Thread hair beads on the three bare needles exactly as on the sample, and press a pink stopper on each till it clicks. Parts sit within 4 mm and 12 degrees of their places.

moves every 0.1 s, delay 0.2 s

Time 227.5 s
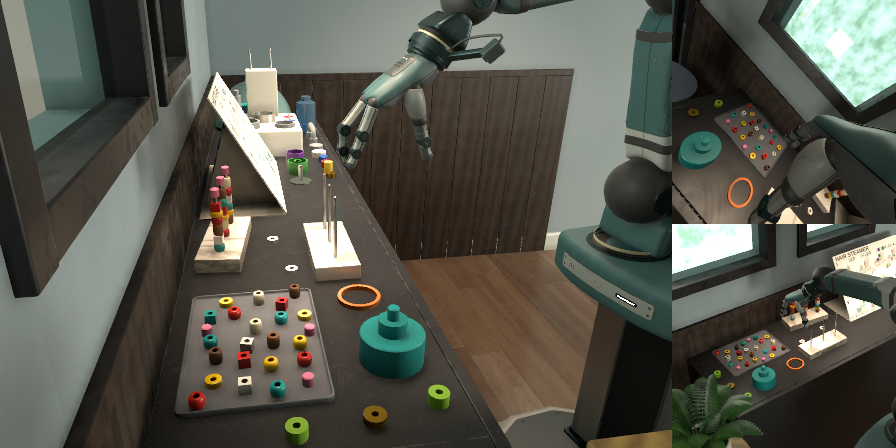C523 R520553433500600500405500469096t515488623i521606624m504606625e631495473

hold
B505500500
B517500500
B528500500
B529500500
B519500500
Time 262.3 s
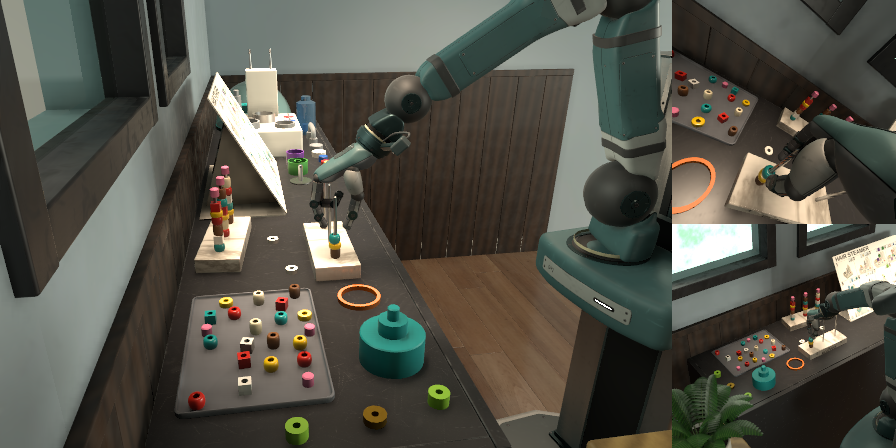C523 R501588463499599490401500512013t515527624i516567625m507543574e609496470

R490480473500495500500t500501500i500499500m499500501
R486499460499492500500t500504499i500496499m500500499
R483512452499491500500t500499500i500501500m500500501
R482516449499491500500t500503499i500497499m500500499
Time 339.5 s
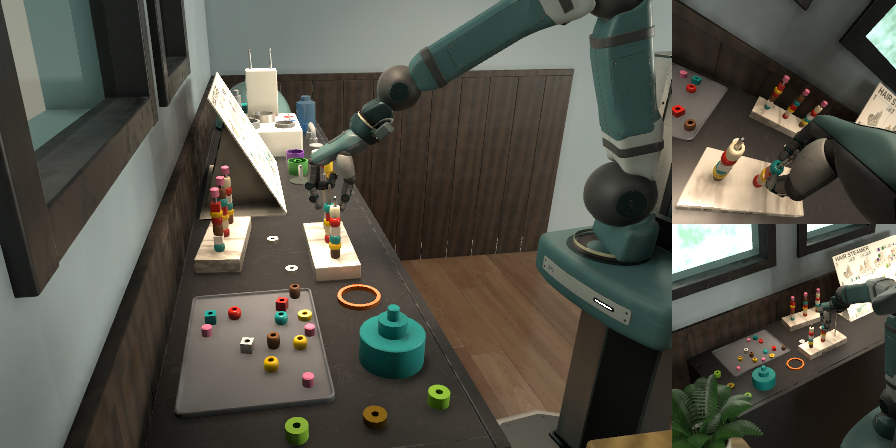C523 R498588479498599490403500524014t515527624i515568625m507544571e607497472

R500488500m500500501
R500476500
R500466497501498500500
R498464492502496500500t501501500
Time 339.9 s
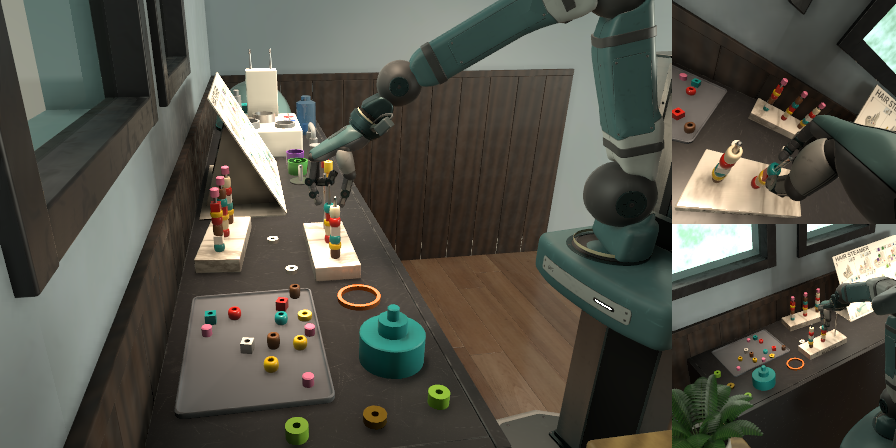C523 R498585479498599490403500524014t515527624i515568625m507543574e608496472

R495474481503491500500t500505499i500497499
R492487470505486499500t500501500i500498500
R490495465506484499500t500503499i500498500
R491498464506484500500t501506499i501495499m500500498
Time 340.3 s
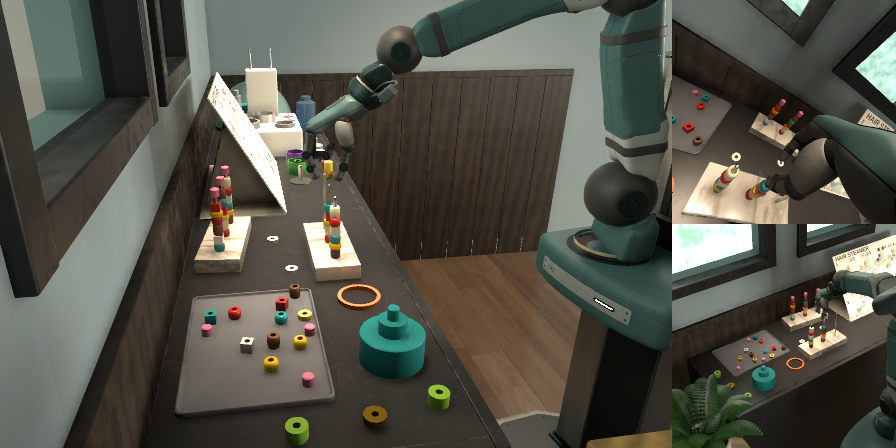C523 R497572473499600493401500515011t515529624i515566625m507543574e612496471

R492499464506484500500t500501500i500499500m499500500
R491501463506484500500t500497501i500501501
R491503462505484501500i499503501m500500502
R492504461505484502500
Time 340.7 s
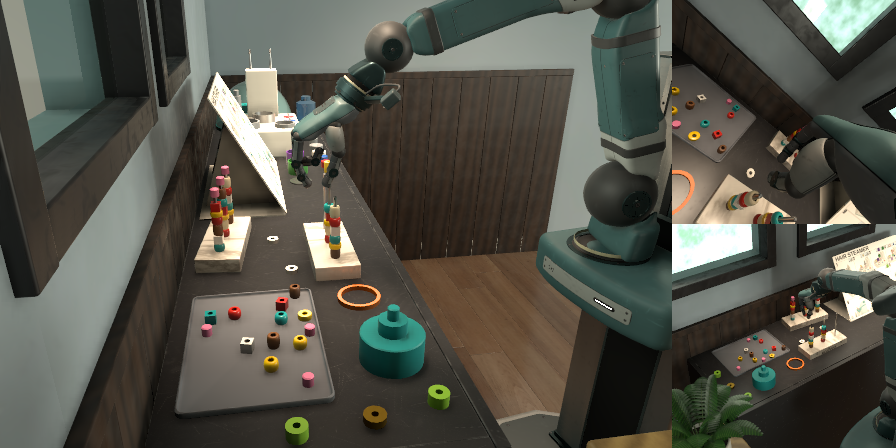C523 R493571459500600503401500490007t516532624i516564625m506543573e608497470

R492507461505484502500
R492512461506484502500
R491516461506484503500
R492520460505485503500
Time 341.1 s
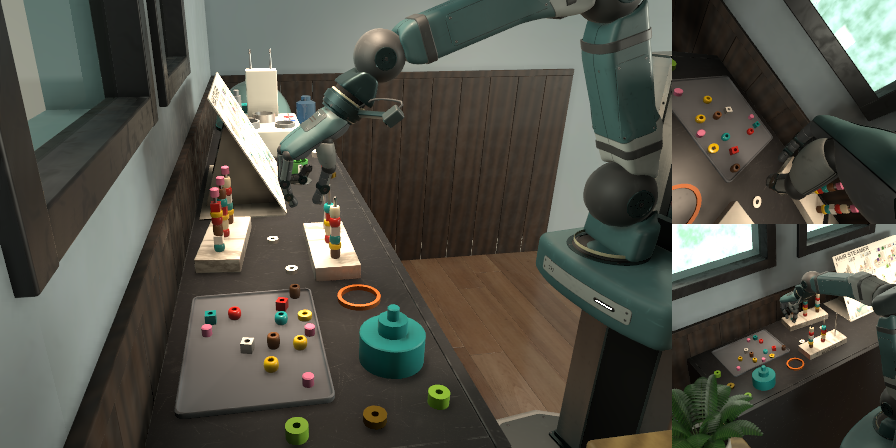C523 R489574443496599512406500466012t515528624i515566625m506543574e602498467

R492524459505485503500
R492528459506484504500
R492530458505484505500
R492530458505485505500
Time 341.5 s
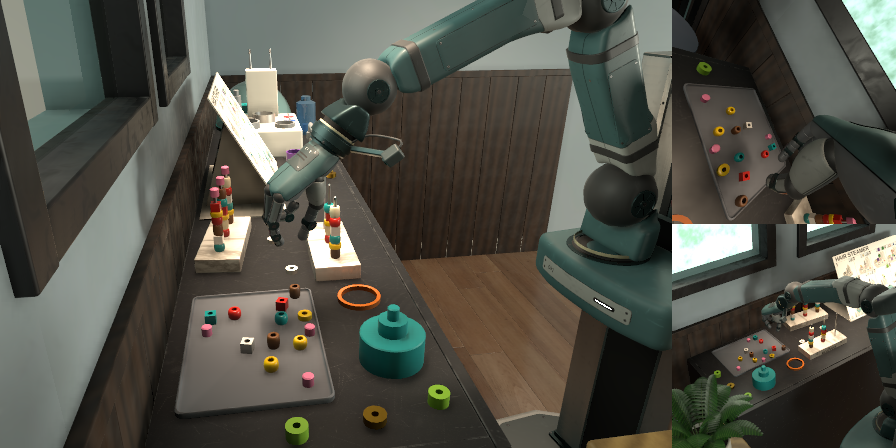C523 R485583426488598519417501444012t515528624i515566625m507543574e594501461

R493529461504487504500
R494528467503489504500
R497525479502493503500
R499522489501496502500
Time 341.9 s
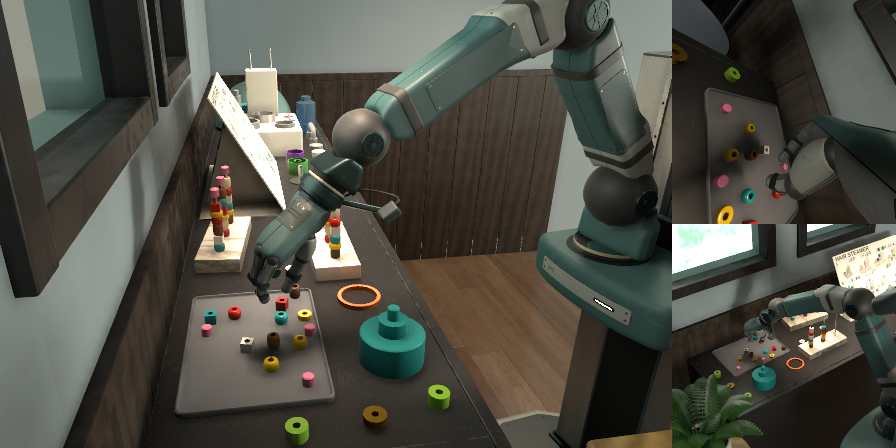C523 R481596410478595522431501428012t515528624i515566625m507543574e584507454

R500513495
hold
hold
hold
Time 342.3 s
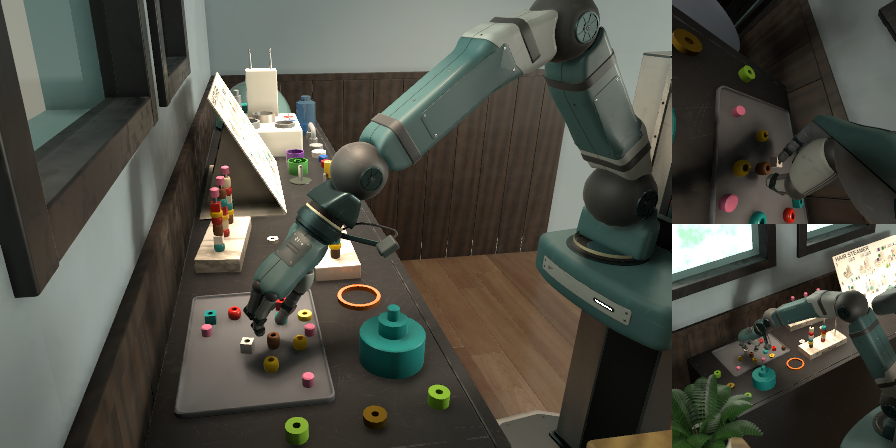C523 R480604405474594523435500424012t515528624i515566625m507543574e580511450

R500504500
R501509499
R500510499
R500509500
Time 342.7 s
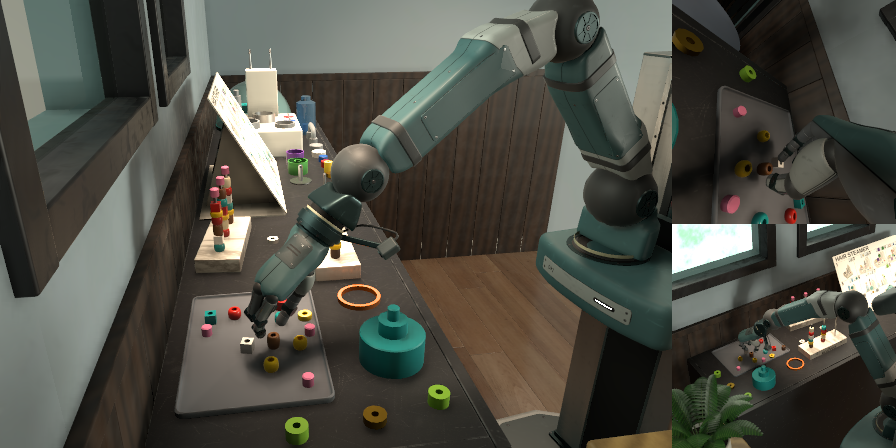C523 R480605405474594522435500424012t515528624i515566625m507543574e580511450

R500507500
R500506500
R500504500
hold
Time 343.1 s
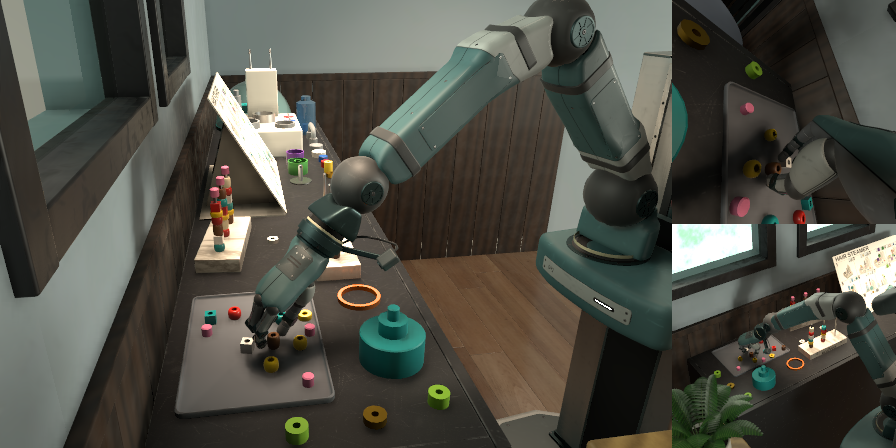C523 R480608405474594522435500424012t515528624i515566625m507543574e578512449

hold
Rt500506500i500495500
hold
Rt500506500i501495500
Rt500505500i501494500
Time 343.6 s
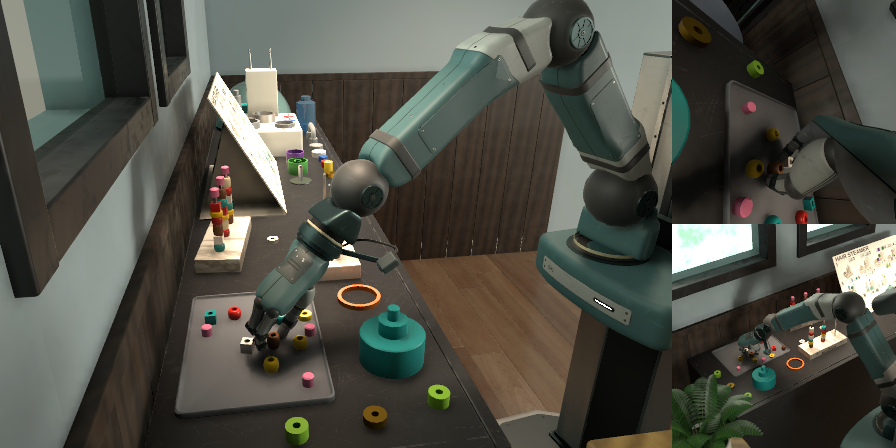C523 R480609405474594522435500424010t515529625i515565625m507543574e578512449

Rt500503499i500496499m500500499
Rt501507497i501492497m500500497
Rt501511496i502490496
Rm500500497
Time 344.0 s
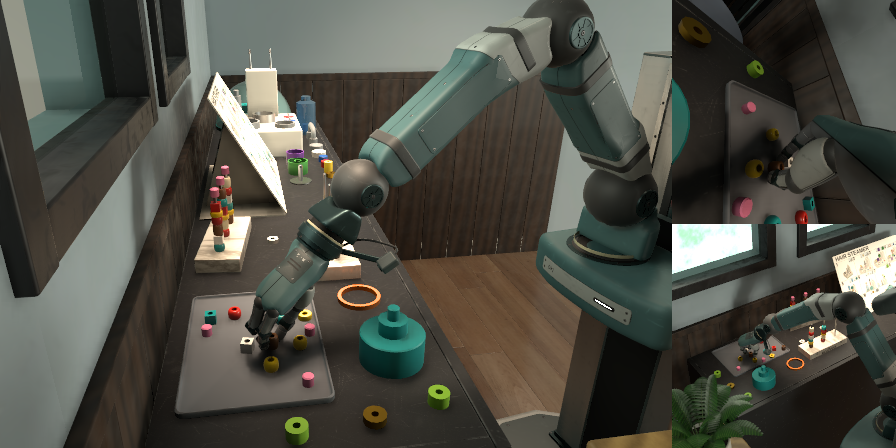C523 R480609405474594522435500424005t515533625i515562626m507543574e578512449

R500494500m500500497
R500484501m500500497
R502475509500502500500m500500497
R506472522500504500500
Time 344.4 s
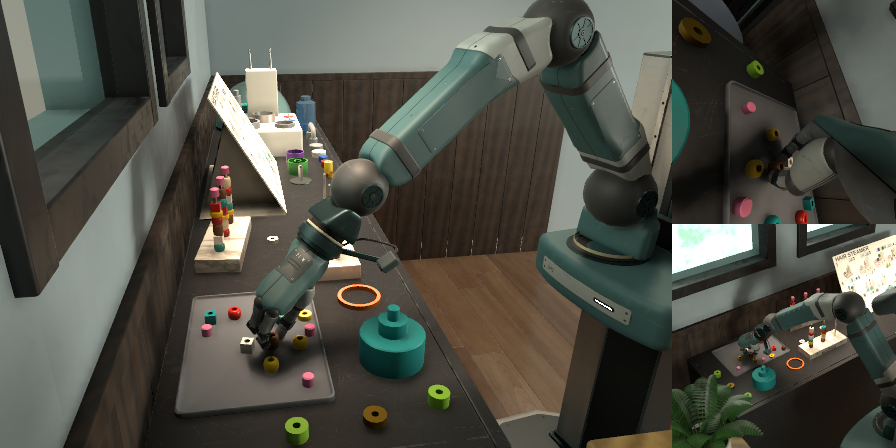C523 R480608405474594522435500424004t515534624i516561625m507543571e578512449

R508471534500505500500m500500497
R510472541500506499500
R510473545500507499500t502511497m500500497
R511473547500508500500
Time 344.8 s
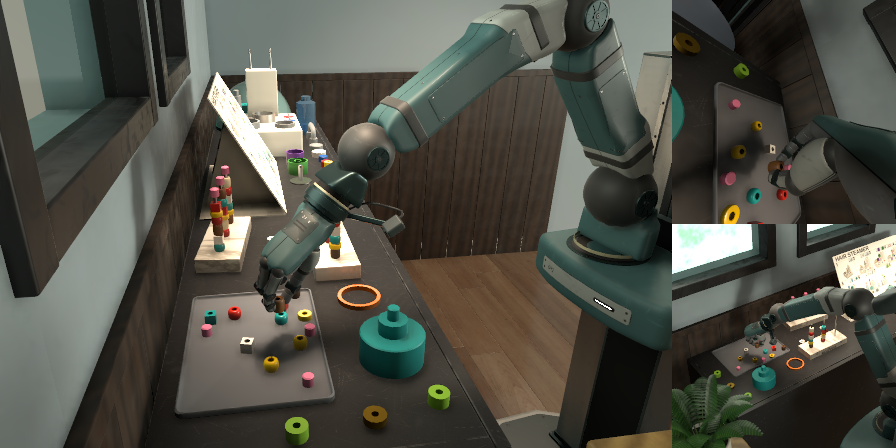C523 R482597413475594523431499427004t515534624i516561625m507543567e585506454

R510473547500508500500
R510473547501508499500i501490497m500501498
R510473548501509499500
R510474549500509500500
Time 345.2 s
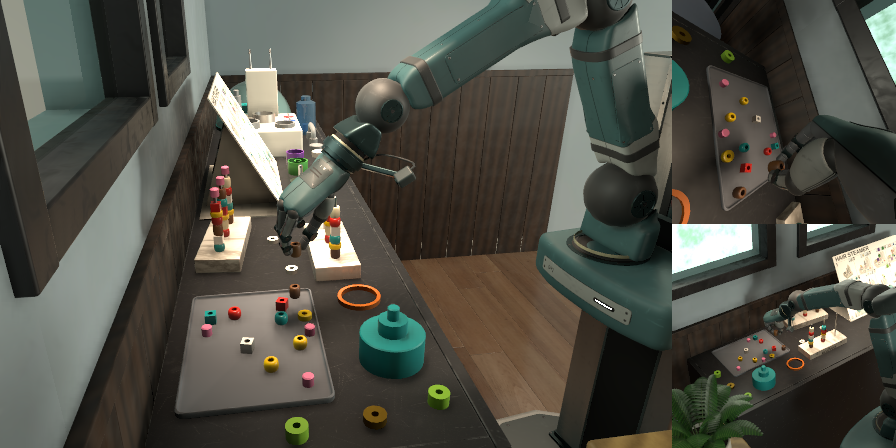C523 R487585433478594526423499436003t516534624i516561625m507543564e597500463

R510477550500510500500
R511482551501510499500
R511487552501510499500
R511492552501511500500
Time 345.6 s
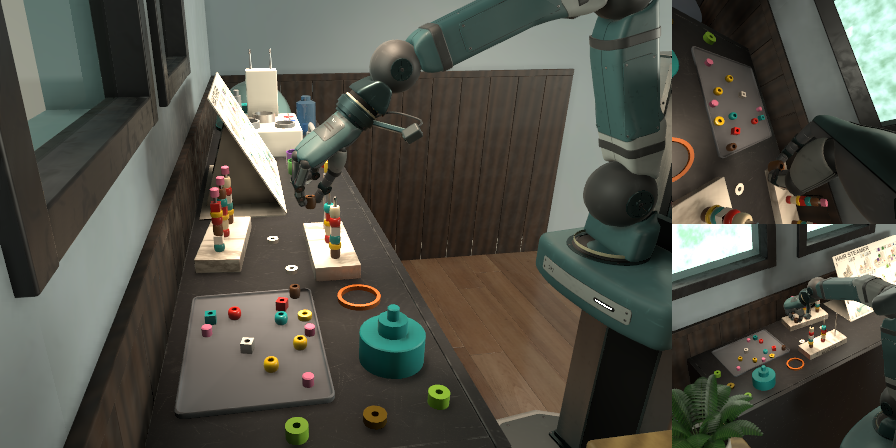C523 R492574453482594528415499447004t516534624i516561625m507545563e608497468

R509499545500510500500
R507505532500507500500
R503507519
R501504510501501500500
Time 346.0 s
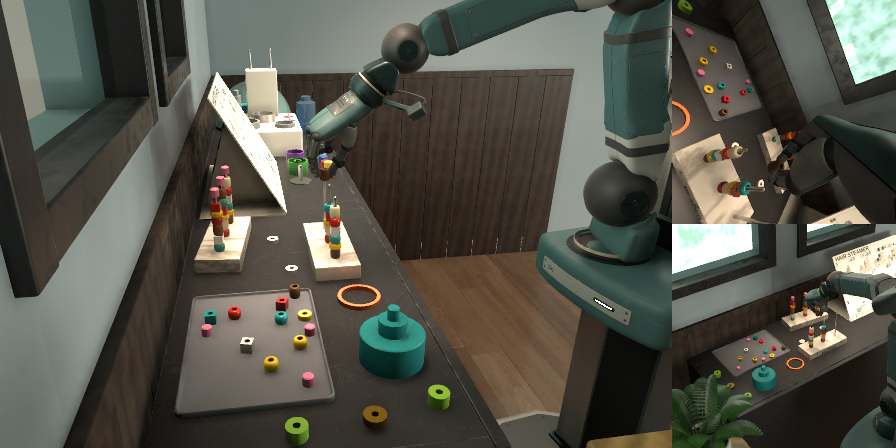C523 R497570473486594531408500461004t516534624i516561625m507545563e614495471

hold
hold
hold
hold
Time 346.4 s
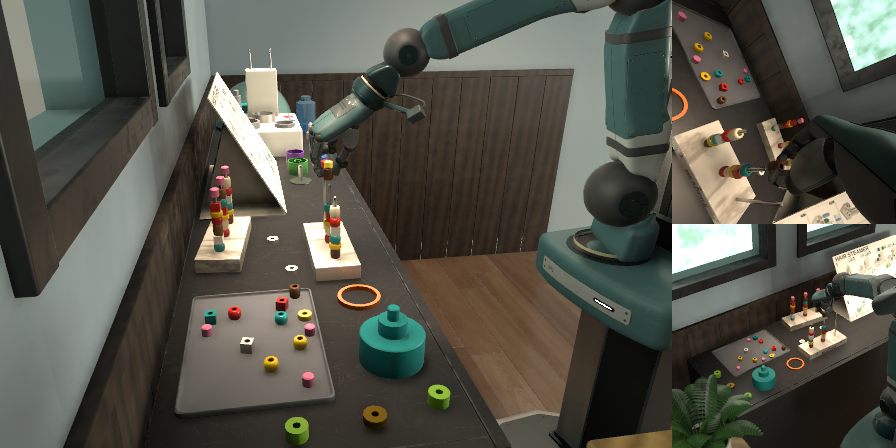C523 R498572478487594532407500464004t516534624i516561625m507545563e615495471

R501503500
R502505499
R502507499
R501509500
R500512500
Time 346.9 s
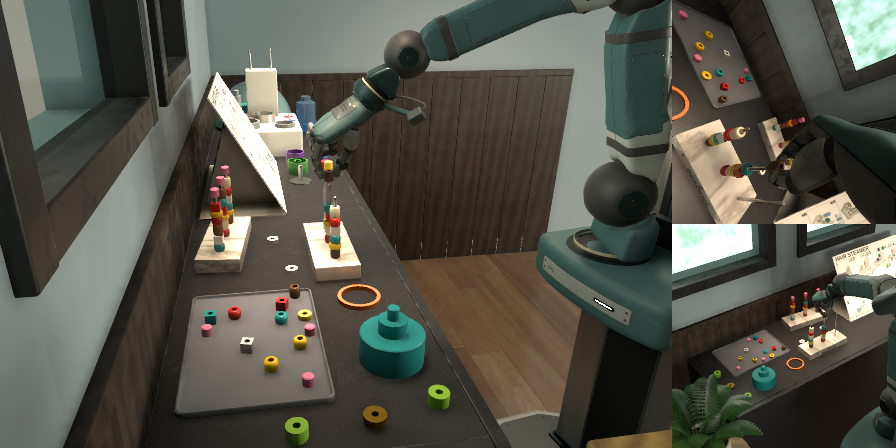C523 R498573478487594532407500464004t516534624i516561625m507545563e615495471

R500515500
R500518500
R500518500t502508498i501492498
R500511500t500503499i500497499
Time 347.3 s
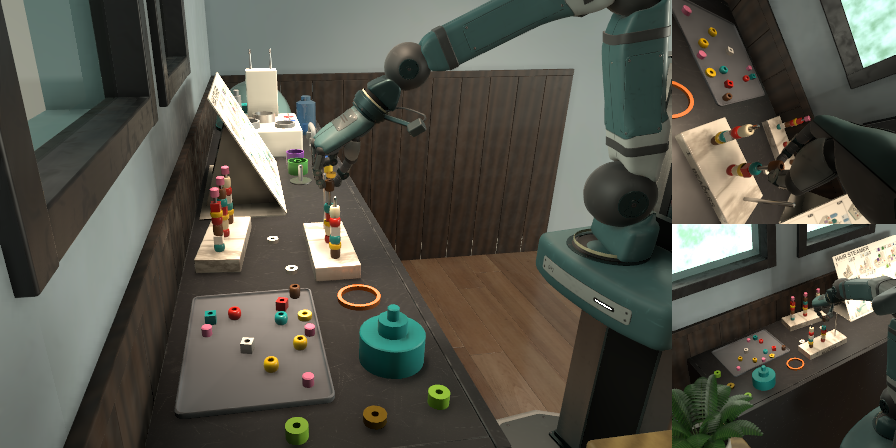C523 R499578478487594532407500464004t516534624i516561625m507545563e613496471

Rt500499500i500501500
Rt500497500i500503500
Rt500495500i500505500
hold
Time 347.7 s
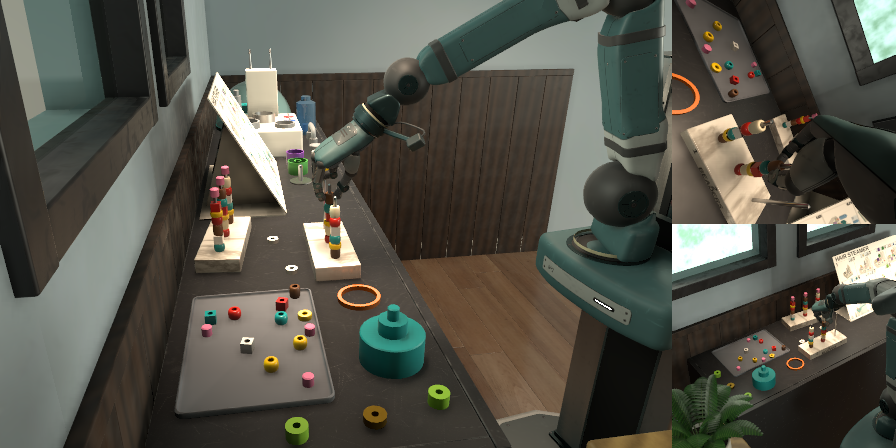C523 R499583478487594532407500464005t516533624i516562625m507545563e611496471

Rt500496500i500502500m500499504
Rm500499506
Rm500500506
Rm500500503
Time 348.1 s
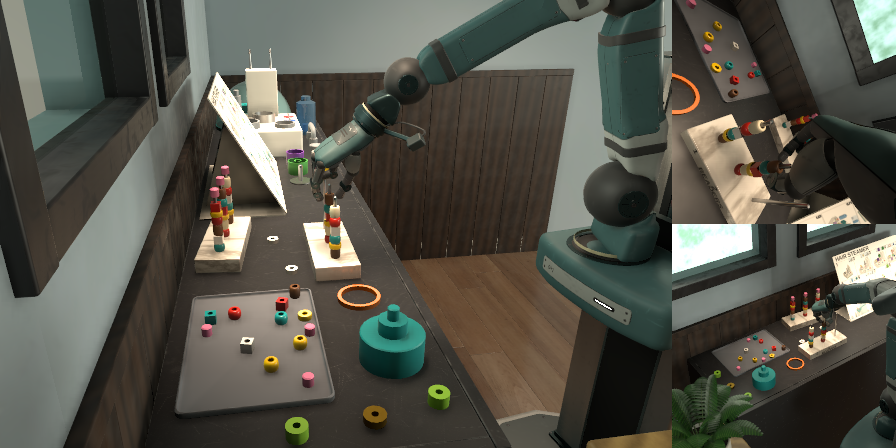C523 R499583478487594532407500464012t516528624i516567625m507544564e611496471

Rm500500502
Rm500500502
hold
R500498500m499500502
R500487500m499500502
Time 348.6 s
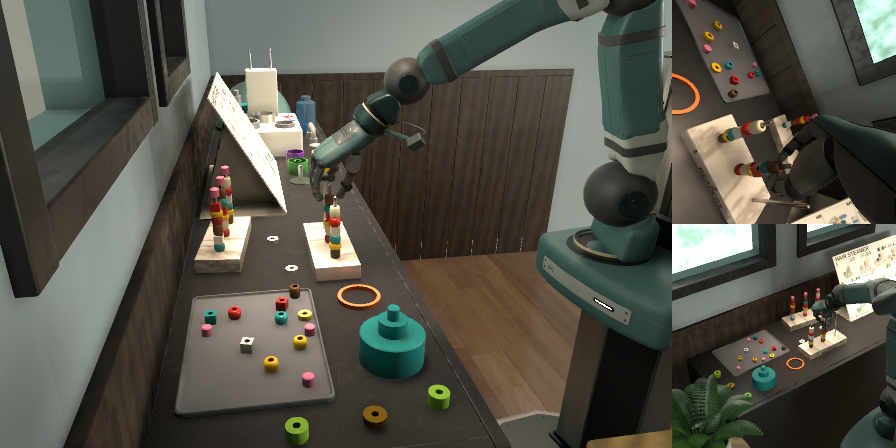C523 R499583478487594532407500464013t516527624i516567625m507543570e611496471

R499476498499500499500m500500502
R496473487495503498500m500500502
R491477475491505497500m500500502
R488486466488507496500
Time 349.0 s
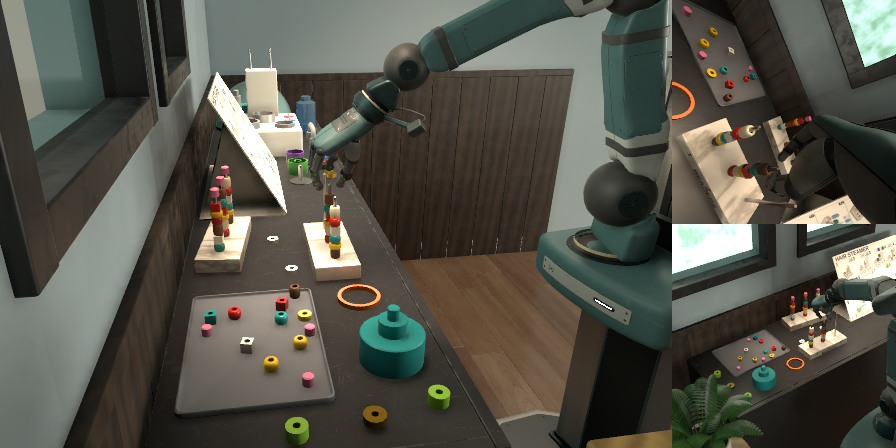C523 R498576477489595531407500464013t516527624i516567625m506543573e613496471

R487495462487509496500
R486501461486511497500
R487506461486511497500
R488511462487511498500
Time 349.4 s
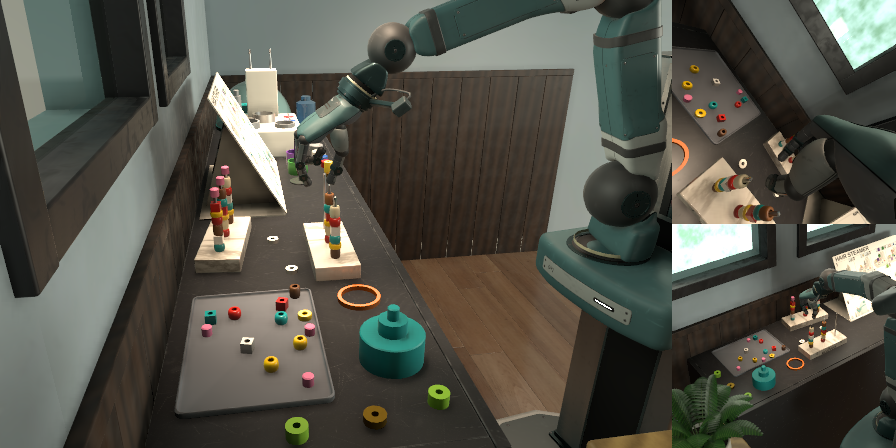C523 R494571462497599514403500476013t516527624i516567625m506543574e609496470

R488516463487511499500
R488523463486512499500
R489530463486512500500
R489534462486511501500
